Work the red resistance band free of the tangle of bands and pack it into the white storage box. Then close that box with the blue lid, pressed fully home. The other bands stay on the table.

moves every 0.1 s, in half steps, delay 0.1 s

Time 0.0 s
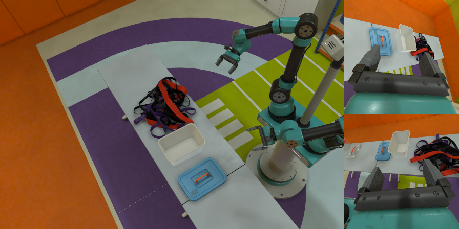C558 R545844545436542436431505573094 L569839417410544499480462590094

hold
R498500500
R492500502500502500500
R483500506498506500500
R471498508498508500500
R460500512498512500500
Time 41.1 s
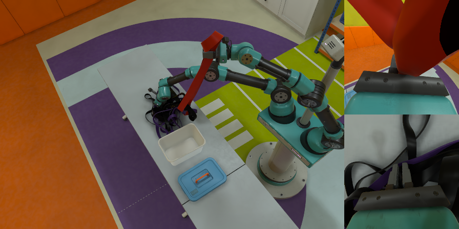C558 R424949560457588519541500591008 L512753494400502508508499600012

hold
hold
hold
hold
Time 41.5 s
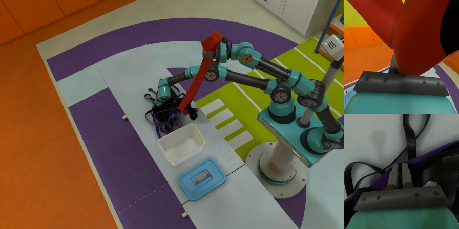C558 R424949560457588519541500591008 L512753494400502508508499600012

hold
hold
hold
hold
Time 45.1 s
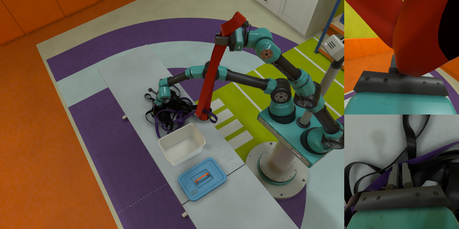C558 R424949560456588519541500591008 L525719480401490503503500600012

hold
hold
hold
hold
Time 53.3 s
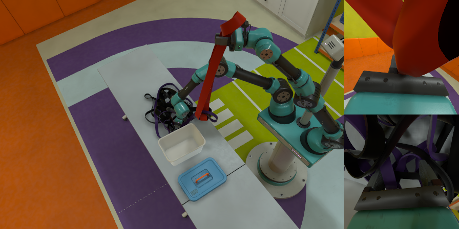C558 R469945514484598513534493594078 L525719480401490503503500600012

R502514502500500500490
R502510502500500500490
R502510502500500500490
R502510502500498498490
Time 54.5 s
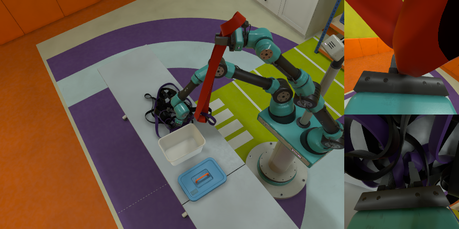C558 R469947514485598513535493594029 L525719480401490503503500600012

R500506500500500502490
R500504500500500500490
R500504500500500500490
R500504502500500500492
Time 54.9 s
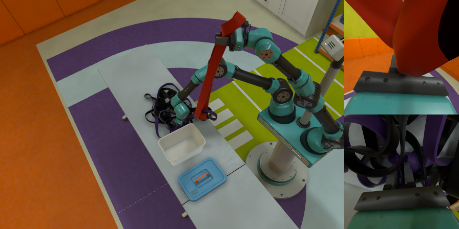C558 R469947514485598513534493594013 L525719480401490503503500600012

R502504500500500500494
R500504500500500500495
R500504500500500500495
R502504500500500500495
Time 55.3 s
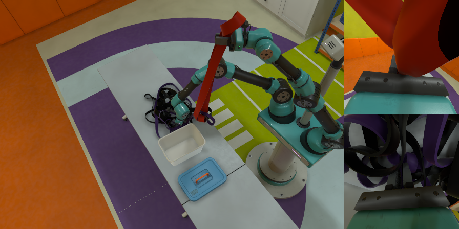C558 R469947514484598513534493594010 L525719480401490503503500600012

R502502500
hold
R500504500500500498500
hold
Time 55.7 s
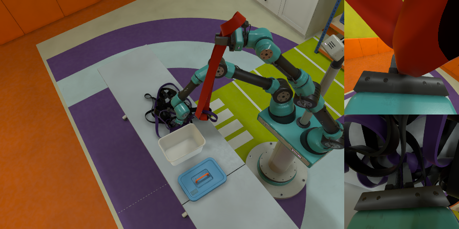C558 R469947514484598513535493594010 L525719480401490503503500600012

hold
hold
hold
hold
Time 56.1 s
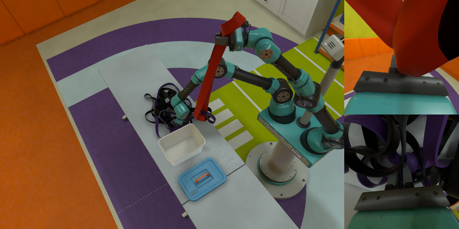C558 R469947514485598513535493594010 L525719480401490503503500600012

hold
hold
hold
hold
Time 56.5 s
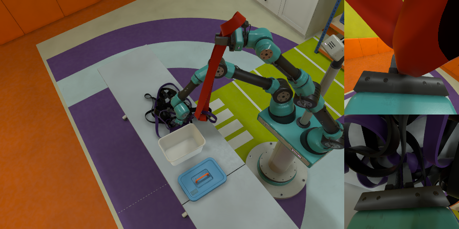C558 R469947514485598513535493594010 L525719480401490503503500600012

hold
hold
hold
hold
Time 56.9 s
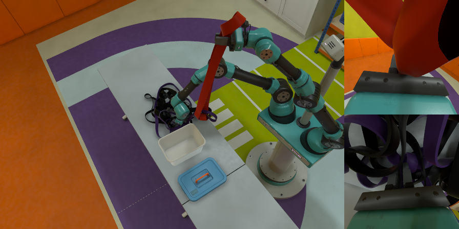C558 R469947514485598513535493594010 L525719480401490503503500600012

hold
hold
hold
hold
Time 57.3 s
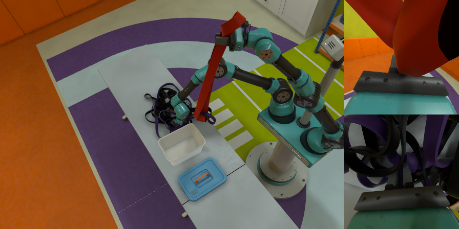C558 R469947514485598513535493594010 L525719480401490503503500600012

hold
hold
hold
hold
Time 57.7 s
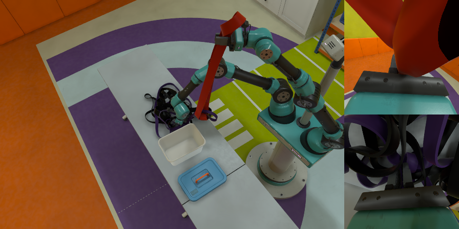C558 R469947514485598513535493594010 L525719480401490503503500600012

hold
hold
hold
R486500513500502502500 L510498488500498502500
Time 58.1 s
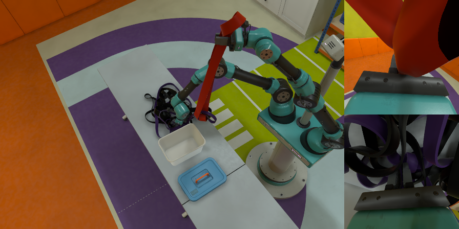C558 R469947514485598513535493594010 L525719480401490503503500600012

R472498524501504504500 L517496476500494502500
R465496530501504504500 L523492471498492502500
R460498535501504504500 L519494472498492502500
R458496535501506506500 L522492469501494504500
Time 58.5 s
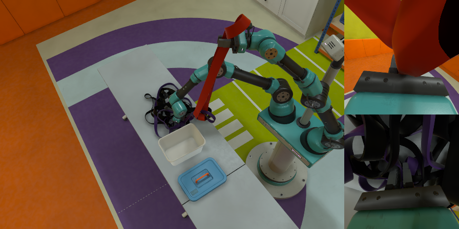C558 R464946518483598513537494593010 L529719475401489499499501600012

R458496535502506508500 L522492469501494504500
R456496536502504508500 L522492469499492504500
R457498538502504510500 L521494471498492502500
R459500537502504510500 L521494471500492502500
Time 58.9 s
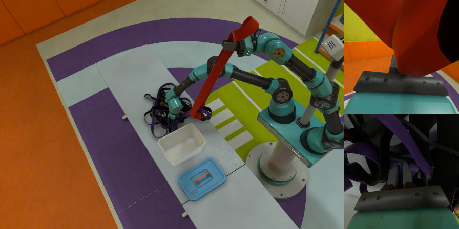C558 R455945526480597514540495592010 L533717468401486494494500600012

R459502537502504510500 L523494471501492504500
R457502538502504510500 L521494471499492504500
R456502536504504509500 L519492474498494502500
R460502535504504509500 L509496484500496500500
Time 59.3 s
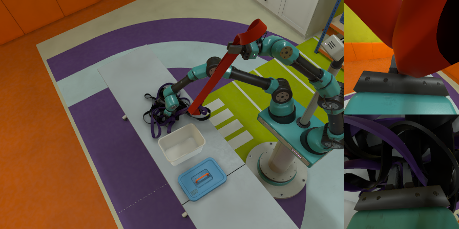C558 R446945533475596516542497590010 L538716462402483488488500599011

R467502529502504508500
R478504521501502506500 L500498500
hold
L502498500
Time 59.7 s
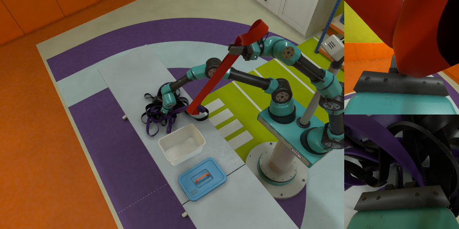C558 R441945537472594517544497590010 L539716461402483487487500599011

hold
hold
hold
hold
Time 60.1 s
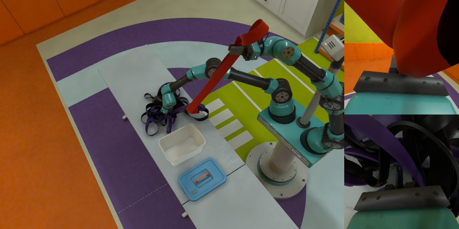C558 R441945537471594517544497590010 L539716461402483487487500599011

hold
hold
hold
hold
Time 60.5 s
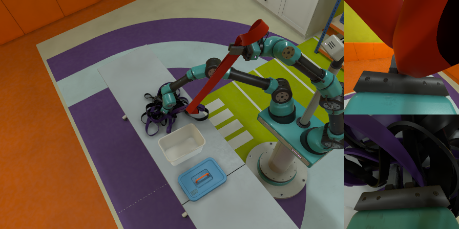C558 R441945537471594517544497590010 L539716461402483487487500599011

hold
hold
hold
hold
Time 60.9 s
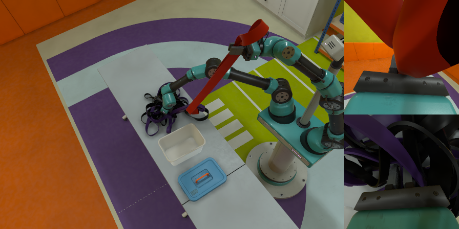C558 R441945537471594517544497590010 L539716461402483487487500599011

hold
hold
hold
hold
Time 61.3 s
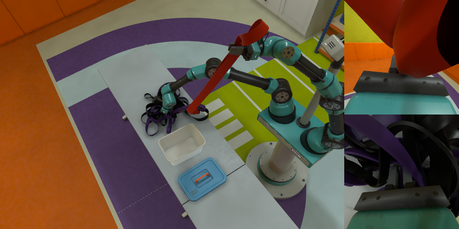C558 R441945537471594517544497590010 L539716461402483487487500599011

hold
hold
hold
hold
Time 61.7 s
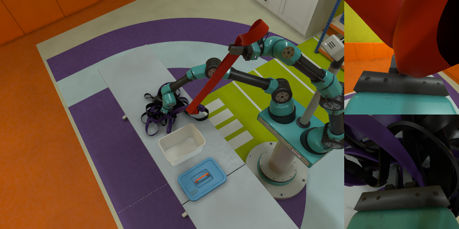C558 R441945537471594517544497590010 L539716461402483487487500599011

hold
hold
hold
hold
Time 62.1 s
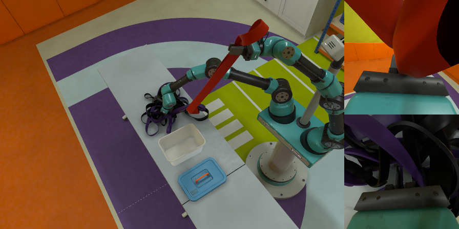C558 R441945537471594517544497590010 L539716461402483487487500599011

R497484505500502502500 L511498485500496500500
R495464507501504504500 L522498469500492500500
R496450509499504506500 L529498461500490498500
R496446509499504504490 L526502460500490498500
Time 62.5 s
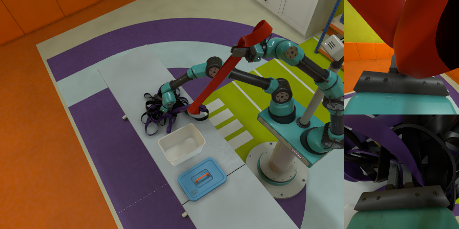C558 R441940538471594517545498589010 L542716456403483484483500599011

R494442509499504504500 L528502459500490500500
R490442510499504506500 L528500457500490498500
R481448518499504506500 L528500459500490498500
R472454524502504508500 L530500459502490500500
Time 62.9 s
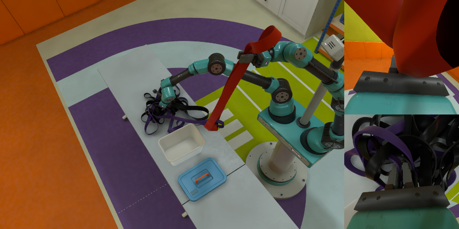C558 R439928540468593518546499589010 L548717447404484476476500597011

R466472532502502510500 L528500459502490500500
R460484535504498511500 L528500457500488498500
R457496538504498511500 L526500460500488498500
R455500540504498509500 L528500459500490500500
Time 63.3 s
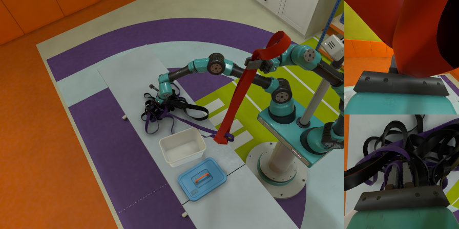C558 R431923547462591520546500589010 L555717438406485468468500595012

R455504540504498509500 L528500459500490500500
R457504538504498511500 L528500459500490498500
R457506538504498511500 L528500459500488498500
R457504540504498511500 L530498459500488500500
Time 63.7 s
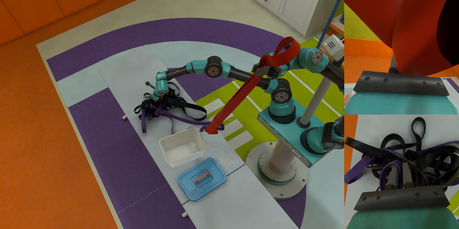C558 R422924556457588521544500590010 L561718429409486462461500592012

R460506535504498509500 L527500462500490500500
R465502528504498509500 L524500466502492500500
R479504519501498506500 L512498481
L505498495500498500500
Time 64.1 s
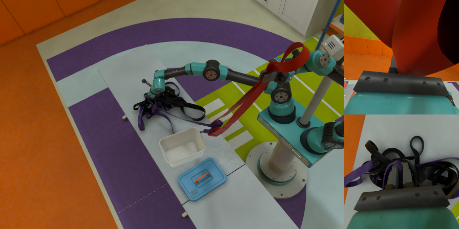C558 R414925562452585523543500590010 L566718421412486455455499589012

R498500500
hold
hold
L500498500
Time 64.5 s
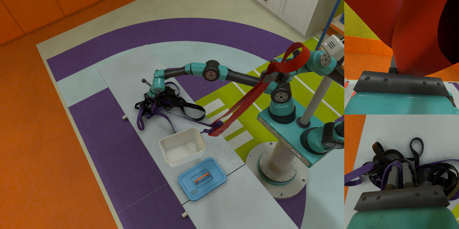C558 R414925563451584523542500591010 L566718421412486455455500589012

hold
hold
hold
hold
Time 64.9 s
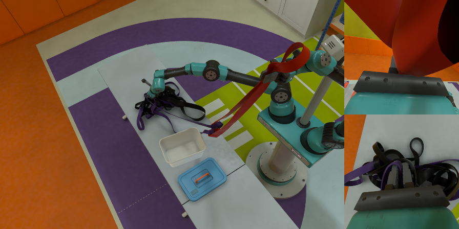C558 R414925563451584523542500591010 L566718421412486455455500589012

hold
hold
hold
hold
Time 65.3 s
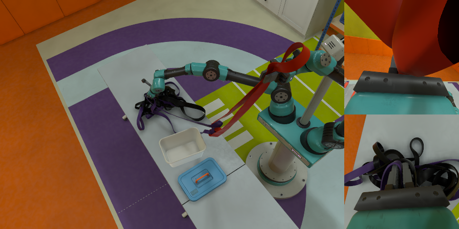C558 R414925563451584523542500591010 L566718421412486455455500589012

hold
hold
hold
hold
